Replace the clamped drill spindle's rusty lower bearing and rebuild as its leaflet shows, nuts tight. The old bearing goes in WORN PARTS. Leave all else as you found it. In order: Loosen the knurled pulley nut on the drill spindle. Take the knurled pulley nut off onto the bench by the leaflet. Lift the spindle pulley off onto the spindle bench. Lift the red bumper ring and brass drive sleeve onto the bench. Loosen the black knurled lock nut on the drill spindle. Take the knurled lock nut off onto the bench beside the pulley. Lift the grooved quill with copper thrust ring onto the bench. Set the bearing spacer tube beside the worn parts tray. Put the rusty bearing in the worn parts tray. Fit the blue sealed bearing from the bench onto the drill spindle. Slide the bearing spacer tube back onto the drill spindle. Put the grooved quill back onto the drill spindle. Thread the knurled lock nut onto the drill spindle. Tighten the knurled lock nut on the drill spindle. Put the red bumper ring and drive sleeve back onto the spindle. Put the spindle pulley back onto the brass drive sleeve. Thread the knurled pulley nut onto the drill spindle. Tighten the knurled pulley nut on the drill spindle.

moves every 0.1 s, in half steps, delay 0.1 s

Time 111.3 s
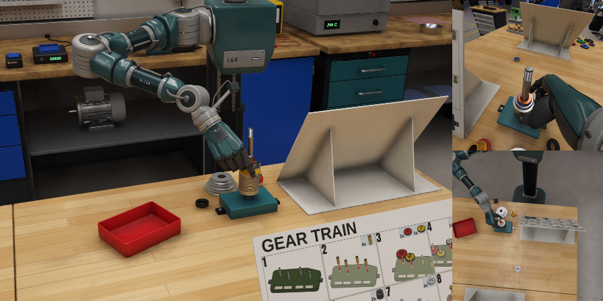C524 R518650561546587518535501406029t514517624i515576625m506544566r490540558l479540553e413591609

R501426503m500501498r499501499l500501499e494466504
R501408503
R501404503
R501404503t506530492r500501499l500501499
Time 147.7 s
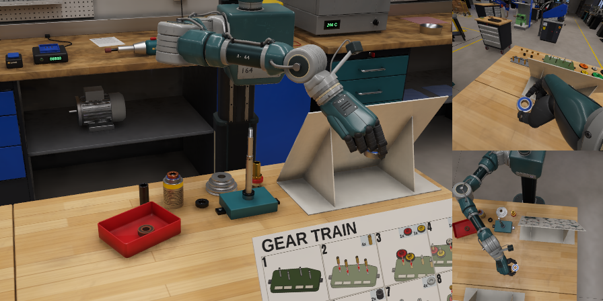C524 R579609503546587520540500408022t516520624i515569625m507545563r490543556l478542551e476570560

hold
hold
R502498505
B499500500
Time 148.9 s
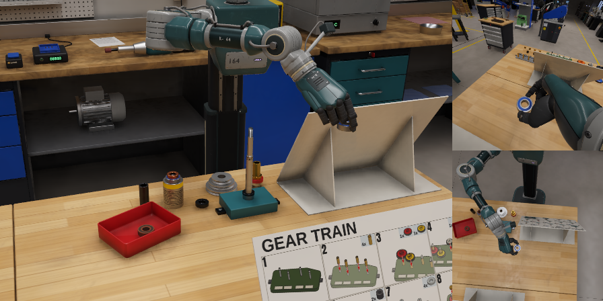C524 R569606530546587520540499408022t516520624i515569625m507545563r490543556l478542551e467569585

hold
hold
hold
hold
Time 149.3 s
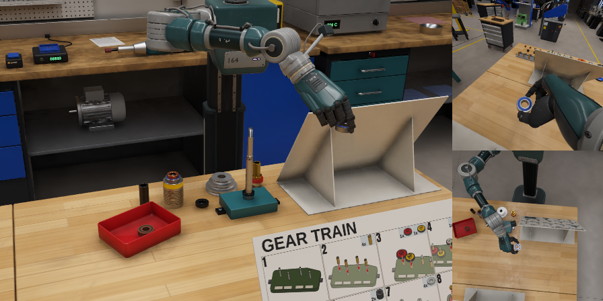C524 R569608530546587520540500408022t516520624i515569625m507545563r490543556l478542551e467569589

hold
R501496507
hold
hold
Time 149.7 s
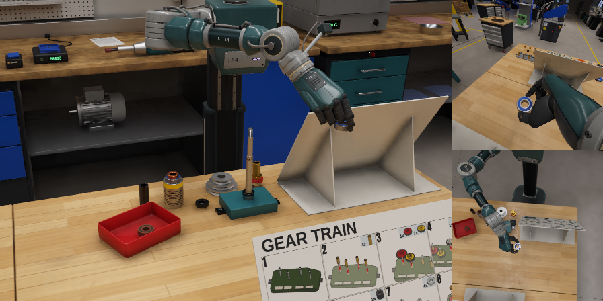C524 R568607531546587520540500408022t516520624i515569625m507545563r490543556l478542551e466569589

Rt500518496
hold
R486500511
R466504519
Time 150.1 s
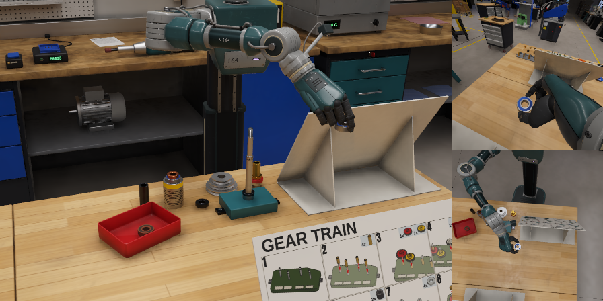C524 R568607531546587520540500408022t516520624i515569625m507545563r490543556l478542551e466569589

R440508528500502500500
R420512537500504500500
R410514543e405498523
R409516545500502500500e406498530
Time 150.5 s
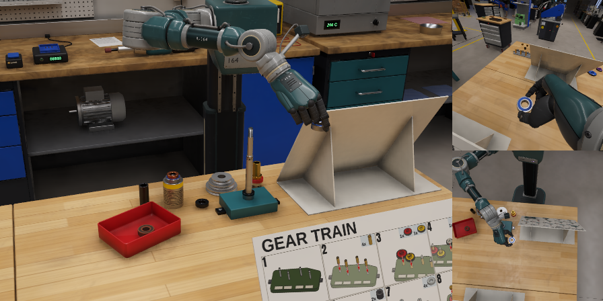C524 R554610537546587519538500408022t515520624i515569625m507545563r490543556l478542551e451569591

R409516545500502500500
R407516544501502503500
R407516546501502503500
R407516546502502501500
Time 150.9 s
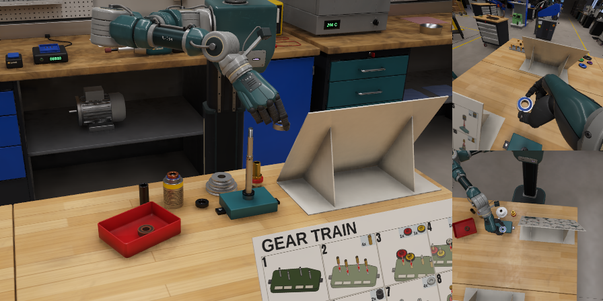C524 R533613547547587518536499407022t515520624i515569625m507545563r490543556l478542551e430569599

R413512542502502501500
R421506539e431510555
R435504533
R452502526
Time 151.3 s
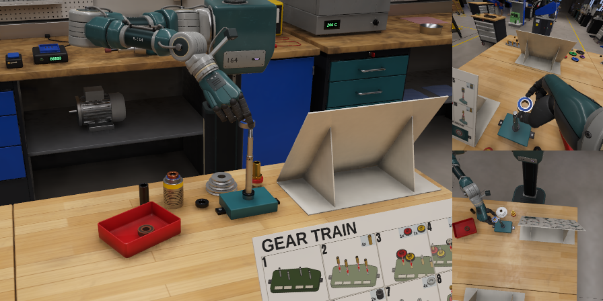C524 R514616555547586517535500406022t515520624i515569625m507545563r490543556l478542551e413573611

R472500516
R492498507500500500500
hold
hold
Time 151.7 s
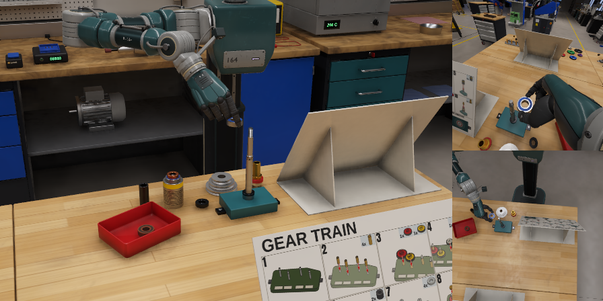C524 R509616558547586517535500406022t515520624i515569625m507545563r490543556l478542551e407574616

hold
hold
R522500509
R542500514
R548504515t502518496
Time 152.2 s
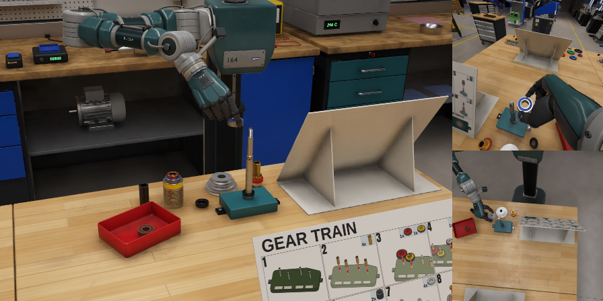C524 R510616558547586517535500406022t515520624i515569625m507545563r490543556l478542551e408574615

R542508514
R524512510
R508516506
R501520503
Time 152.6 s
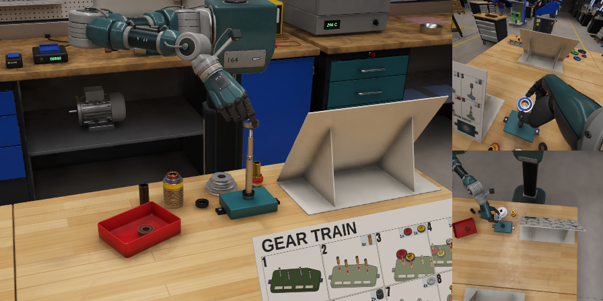C524 R519618560547587518535500406022t515520624i515569625m507545563r490543556l478542551e412574611

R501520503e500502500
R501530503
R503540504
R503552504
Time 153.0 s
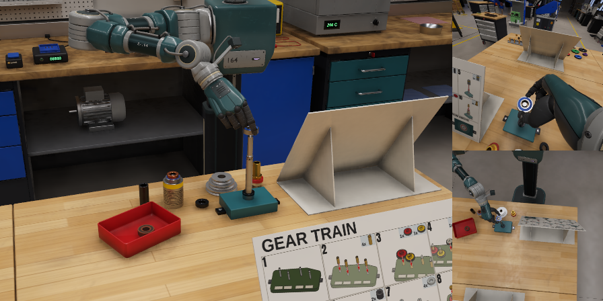C524 R519623560547586518535500406022t515520624i515569625m507545563r490543556l478542551e413575611

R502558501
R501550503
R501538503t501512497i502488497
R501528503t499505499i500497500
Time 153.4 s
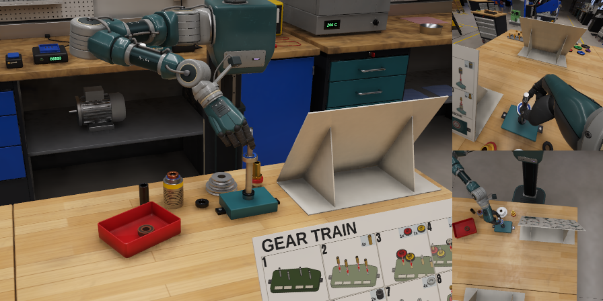C524 R519635560547586518535500406004t517532622i517557622m507545563r490543556l478542551e413580610

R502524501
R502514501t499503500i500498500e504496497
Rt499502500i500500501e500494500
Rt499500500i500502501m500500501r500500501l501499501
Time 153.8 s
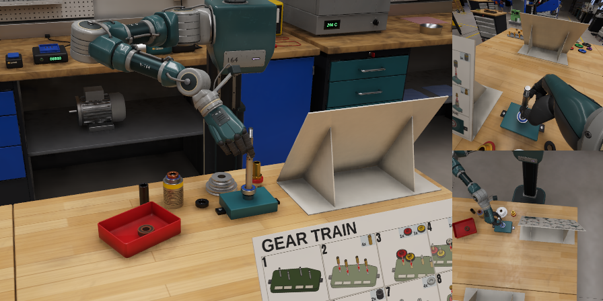C524 R519639560547586518535500406005t516531623i516557623m507545563r490543556l478542551e414581609

Rt499499500i499503501m500500502r500499502l501499502
R501502503t499498501i499503501m500500504r500499503l501499503
R503520504t499496501i499508501m499499510r500497509l501498507
R503542504t499495501i499508501
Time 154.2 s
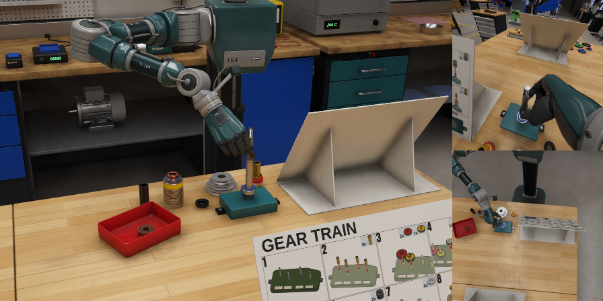C524 R519640560547586518535500406008t516529623i516560624m507544565r490542558l479541553e414581609

R502558501t499497501
R502564501l500500502
R503564504m500500501
R502562505t500501500m500500501
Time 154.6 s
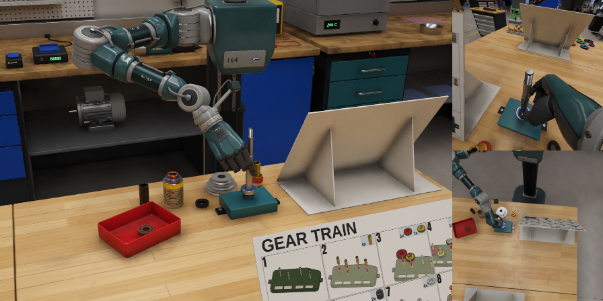C524 R519651560547586518535500406016t515525625i515568625m506543573r490540566l479539559e415586608

R501548503e506522496
R501532503e504510497
R501520503
R501522503
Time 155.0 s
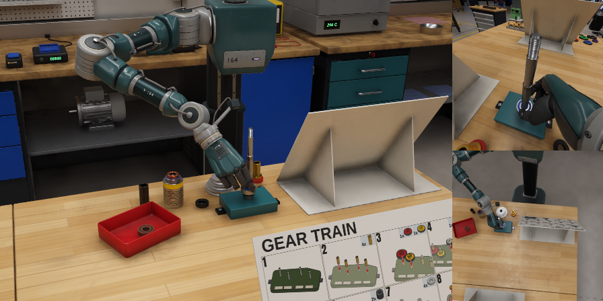C524 R519661560547586518535500406016t516525625i515568625m506543574r490540566l479540559e417591607

R504522502
Rt496501500i500499500
Ri500498500
Rt497506499i501493499m500500499r500500499l500500499
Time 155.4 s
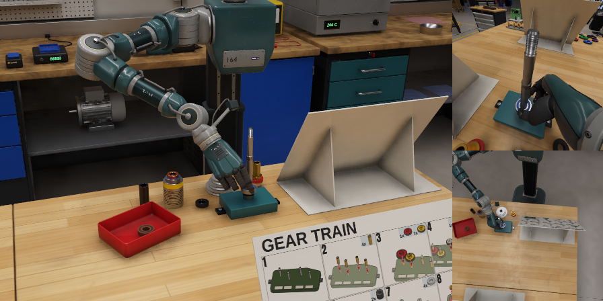C524 R518662560548586518535500406016t519525624i515569625m506543574r490540566l479540559e417591607

R505518504t497509498i501491498m500500498r500500498l500500498
R505510504t497505499i501496499l500500499
R505502504t497498500i500503500m500500501r500500501
R505494504t497493500i500508500l500500501
R503488504t497492500i499510500
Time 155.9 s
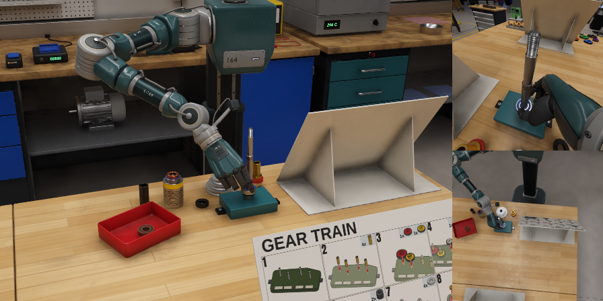C524 R519662560547586518535501406015t517525624i516567625m506543572r490540564l479540558e417591606

Rt498492500l500500501
R500494504t499497500i500502500
hold
Rt500501500
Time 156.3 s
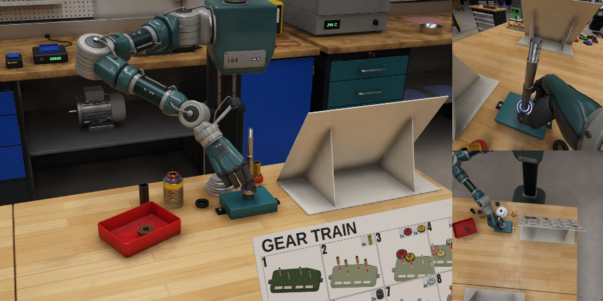C524 R519660560547586518535500406028t515517624i515576625m506543574r490540566l478540559e416591607

hold
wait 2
R502500501
hold
hold
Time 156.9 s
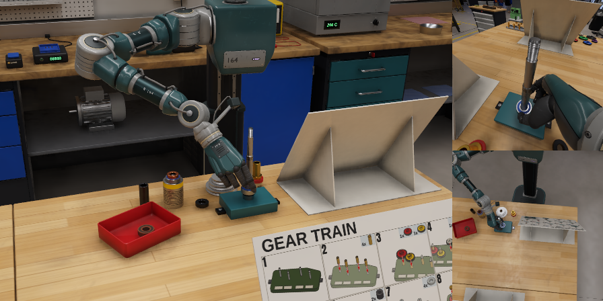C524 R519660560547586518535500406027t515518624i515576625m506543574r490540566l478540559e416591607

R503498504499500502500
hold
hold
hold
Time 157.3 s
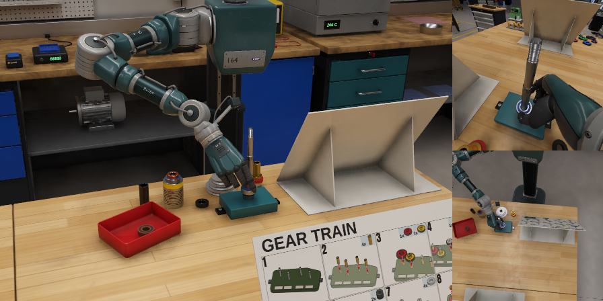C524 R519660560546587517535500406027t515518624i515576625m506543574r490540566l478540559e417591607

R492496498
R475488492
R453474486
R438460481
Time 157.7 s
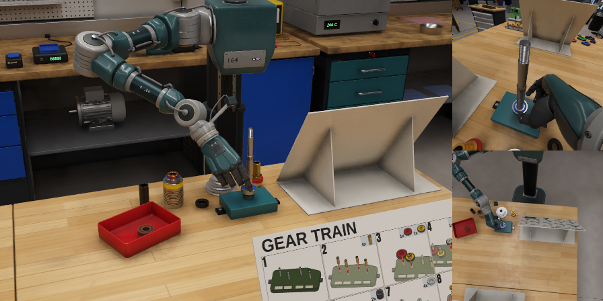C524 R515658559546587517535500406027t515518624i515576625m506543574r490540566l478540559e415589608

R426454484500504500500
R413460491500514500500e450476558
R404474505500522500500e441488571
R399488515500528500500e441502580
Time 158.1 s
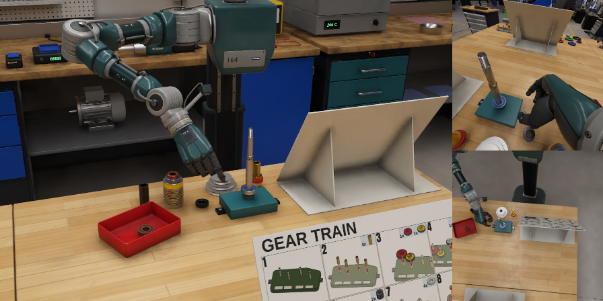C524 R497650555548587514528500404027t515518624i515576625m506543574r490540566l478540559e405583617

R396500523500534500500e445510587
R396502523500536500500
R398502522500534500500
R398502522500534500500
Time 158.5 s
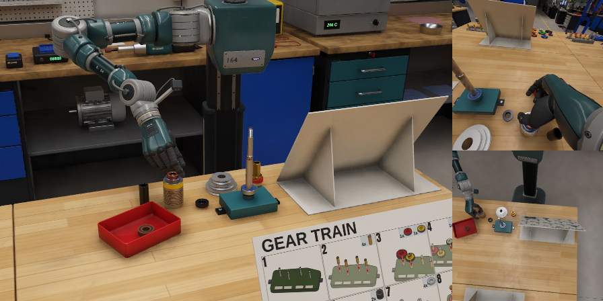C524 R474649559550587501503500400027t515518624i515576625m506543574r490540566l478540559e393585636

R403508522499532502500
R413516520501528503500
R438526514502522501500
R470538508500512500500
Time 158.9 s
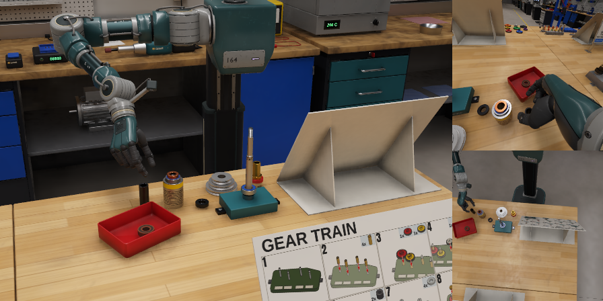C524 R453652562549587490480500402027t515518624i515576625m506543574r490540566l478540559e387586654

R492534503
R502516501
hold
hold
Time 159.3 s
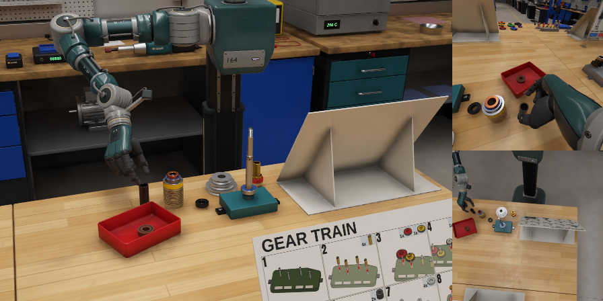C524 R451657563548587488477500403027t515518624i515576625m506543574r490540566l478540559e387587655

R502518501
R503536499
R503546499
R502546501
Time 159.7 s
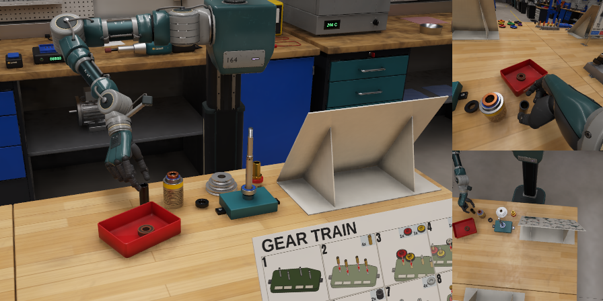C524 R451662562548587488477500403027t515518624i515576625m506543574r490540566l478540559e388587653

R501536503
R503524504
R503512504
hold
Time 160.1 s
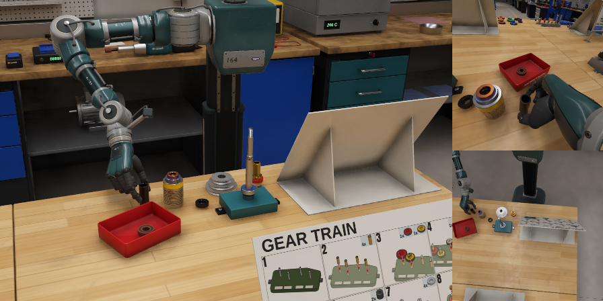C524 R451670562548587488477500403027t515518624i515576625m506543574r490540566l478540559e389587648

hold
Rt500502500i500498500
Rt500508500i500492500
Rt500511500i500488500
Rt500511500i500488500
Rt500504500i500498500
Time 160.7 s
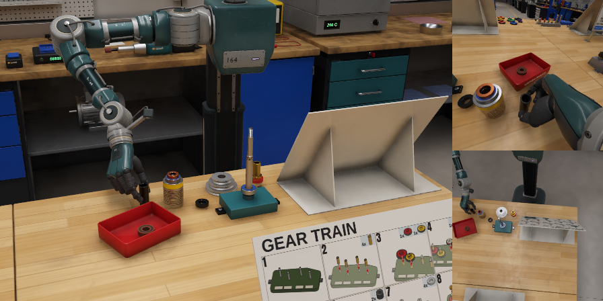C524 R451670562548587488477500403017t515524624i515569625m506543574r490540566l478540559e389587648

Rt500502499i500497499r500500499
Rt501508498i501491497m500500497r500500497l501500498
Rt501513496i502486495
Rm500500497r500500497l501500497
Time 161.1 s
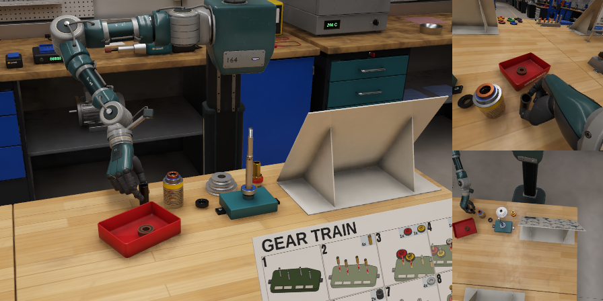C524 R451670562548587488477500403011t515528624i515564625m506543572r490540564l479540558e389587648

Rt501515496i502487496m500500497r500500497
Rm500500497r500500497l500500498
Rm500500497r500500497l500500498
Rt502514496m500500497r500500497l500500498
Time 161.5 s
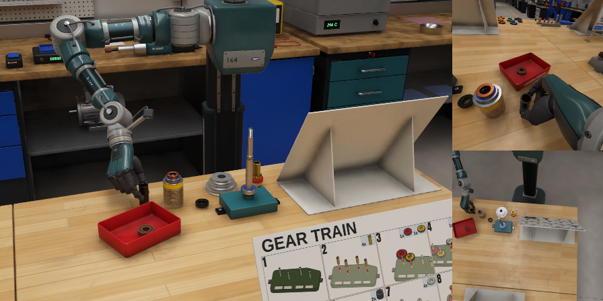C524 R451670562548587488477500403010t515529624i516564625m506543569r490540561l479540555e389587648

R501496503
R501484503i502486496m500500497r500501498l500501498
R502466501
R506442501
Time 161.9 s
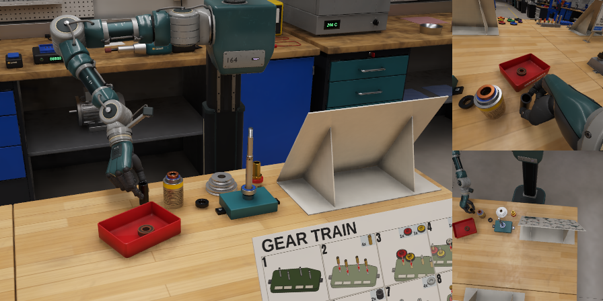C524 R451668562548587488477500403010t515529624i516564625m506543565r491540558l479540553e389587649

R515422501500496500500m500501498r499501499l500501498
R538416500500486500500
R561416498500478500500
R576418495500474500500m500501499r500501499
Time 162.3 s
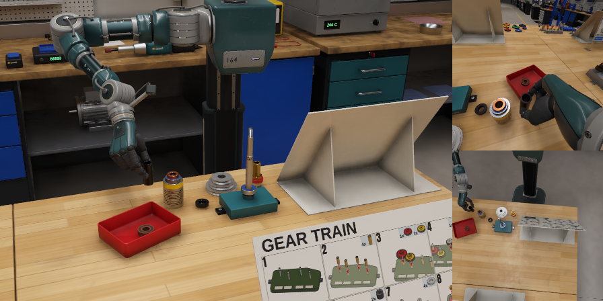C524 R456652562549587491483500401010t515529624i516564625m506544563r490541557l478541551e388586653

R580420492500472500500
R580424495500472500500
R580424496500472500500
R581422497500472500500
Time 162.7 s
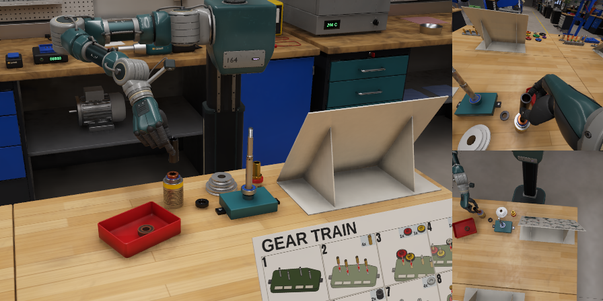C524 R473635560549587502504500400010t515529624i516564625m506545562r490542556l478541551e390585645

R582422495500472500500e528472442
R581424493501472498500e532466440
R583428494500474500500
R584442496500480500500
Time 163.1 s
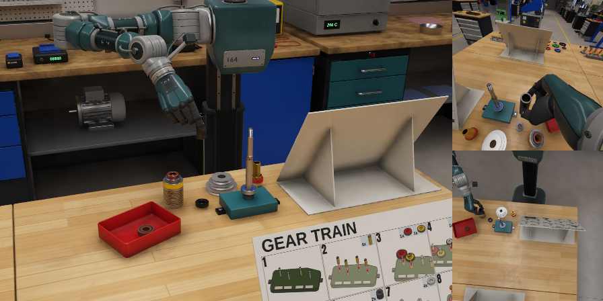C524 R491618559548587513525500403010t515529624i516564625m506545562r490542556l478541551e396579631

R584456496500486500500
R570474498500492500500
R554488499498496499500
R529496501
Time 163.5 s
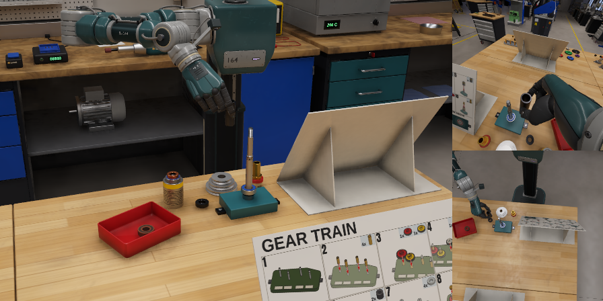C524 R507611558546587518535501406010t515529624i516564625m506545562r490542556l478541551e405574618

hold
hold
hold
R503498504
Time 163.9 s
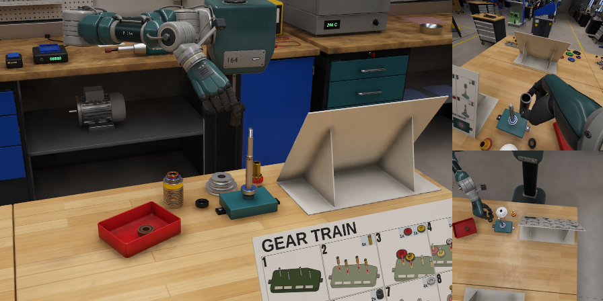C524 R509610557547587517535500406010t515529624i516564625m506545562r490542556l478541551e407574616

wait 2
R503496504
hold
R503498504
hold
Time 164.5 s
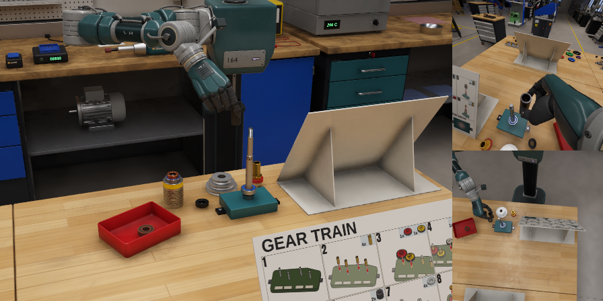C524 R509610558547587517535500406010t515529624i516564625m506545562r490542556l478541551e407574616

R512500508e503490499
R533500514501500498500
R545502517
R545506517501500498500
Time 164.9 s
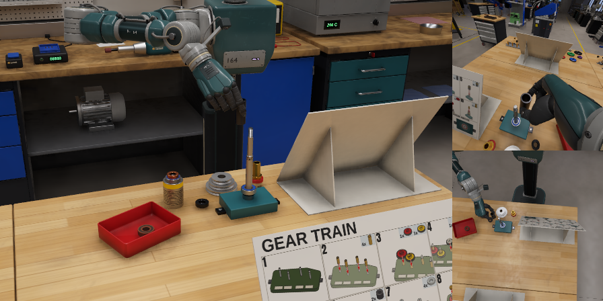C524 R513610559547586517535500406010t515529624i516564625m506545562r490542556l478541551e409572615

R531510513
R514514509
R502518505
R501520503
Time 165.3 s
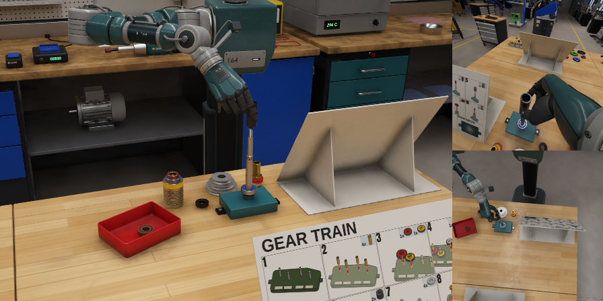C524 R519613561548586518535500406010t515529624i516564625m506545562r490542556l478541551e412572612

R503524504
R503534504
R501548503
R501556503
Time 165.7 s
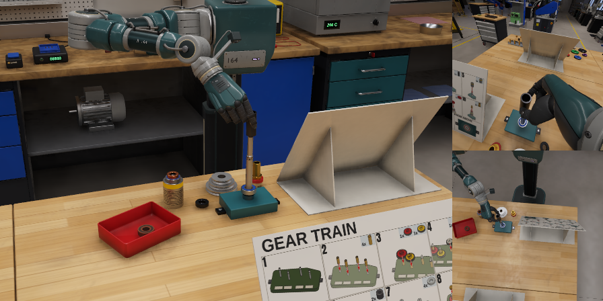C524 R519620561548586518535500406010t515529624i516564625m506545562r490542556l478541551e412574611

R501554503e502518496
R503544504e504510495
R503530504
R503522504
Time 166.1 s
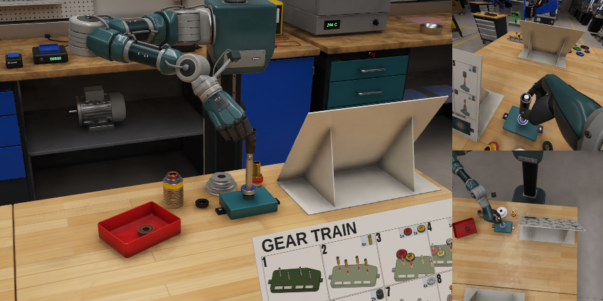C524 R519631561548586518535500406010t515529624i516564625m506545562r490542556l478541551e412578610

R501514503
hold
hold
Rt500514496r500501499
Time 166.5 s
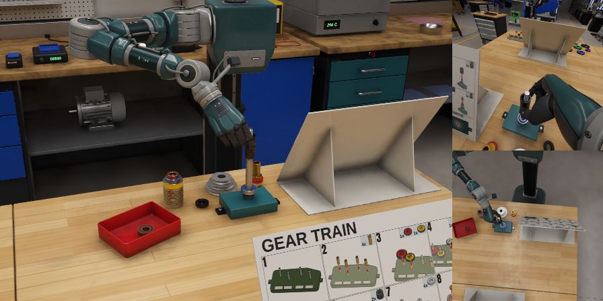C524 R519634561548586518535500406010t515529624i516564625m506545562r490542556l478541551e413579610

hold
R503508504
R501528503
R502546501
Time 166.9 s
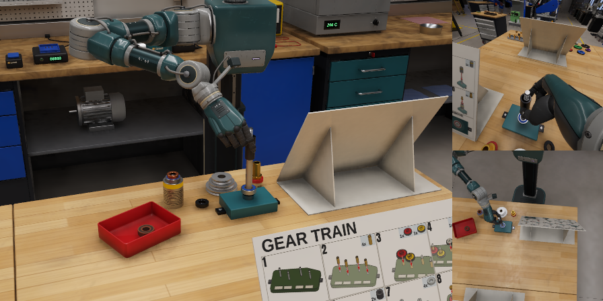C524 R519635561548586518535500406010t514529624i515564625m506545562r490543556l478541551e413580610

R502556501
R503558504
R503556504
R501546503
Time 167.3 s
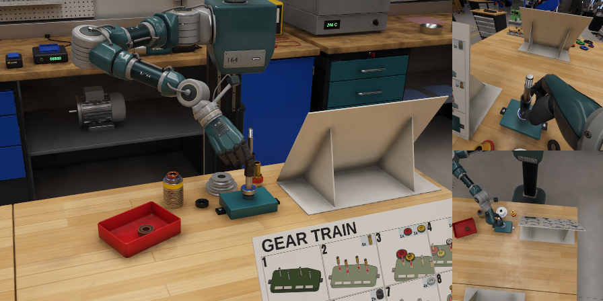C524 R519648561548586518535500406010t514529624i515564625m506545562r490543556l478541551e414585609

R501532503
R501520503e504504497
R503514504
R503510504t503514496
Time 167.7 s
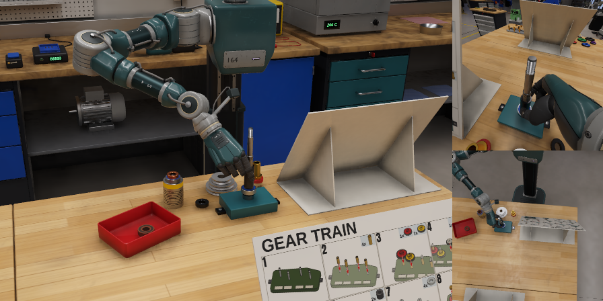C524 R519655561548586518535500406010t514529624i515564625m506545562r490543556l478541551e415589608

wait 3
Rt501507498i501493498
Rt499500500i500500501
Rt500499500i500501500
Rt500498500i500502500
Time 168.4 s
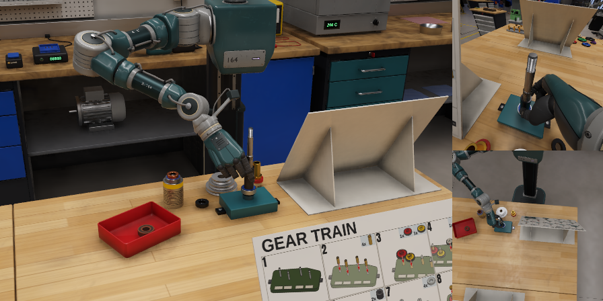C524 R519655561548586518535500406011t515528624i516564625m506545562r490543556l478541551e415589608

Rt500498500i500502499
R501500503t500497500i500502500
Rt500492500i500508500m500499504r500500503l500499503
Ri500508500m500498507r500499503
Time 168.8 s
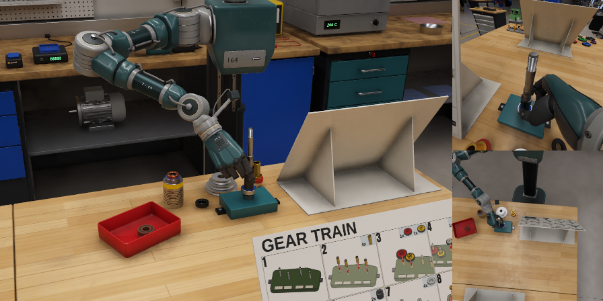C524 R519656561548586518535500406015t514526624i515567625m506545562r490543556l478541551e415589608

Ri500507500m500499508r500498507l501498506
Rt501497500m500499507r500499504l500499504
Rm500500505l500500502
Rr500500502l500500502
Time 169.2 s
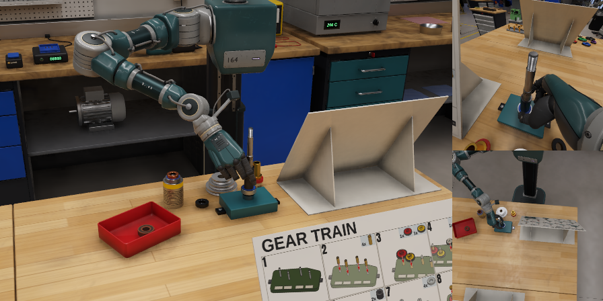C524 R519656561548586518535500406025t515519624i515575625m506543571r490541562l479539556e415589608

R494496499
R477488493m500500501r500500502
R460478487r500500502l501500502
R446466483
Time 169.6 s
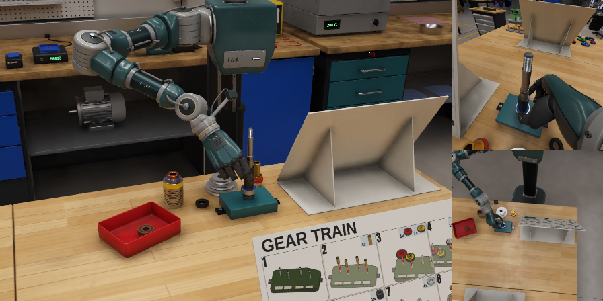C524 R516655560548586518535500406026t515518624i515575625m506543574r490541564l478539558e414588609

R435458484500502500500t500494500i500506500
R424454492500510500500t500488500i500512500r500499501
R415464505502518501500t500488500i500512500
R411478519499526502500
